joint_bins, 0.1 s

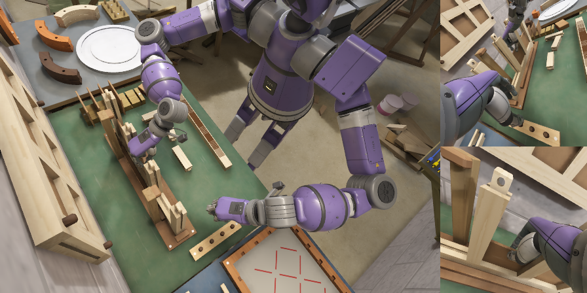R joints 78 38 -83 108 23 -79 94, 527 -104 153, 12 10 -99, 95 -30 9, 0, tips 16 38 124, 16 55 126, 7 45 62, -10 43 56. L joints 53 57 -40 106 81 -64 -27, 454 204 183, 0 0 -100, -50 86 0, 46, tips 15 -16 125, 23 -77 126, 7 -77 125, -10 -40 66. Torso joints 496. Base. Camera 688 253 927, -45 -26 -85, -70 70 15

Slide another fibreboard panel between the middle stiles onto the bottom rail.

127 128 128 128 126 129 129 0 128 128 128 128 128 128 128 128 128 128 128 128 128 128 128 128 128 128 128 123 128 128 128 128 128 128 128 128 128 128 128 128 128 128 128 128
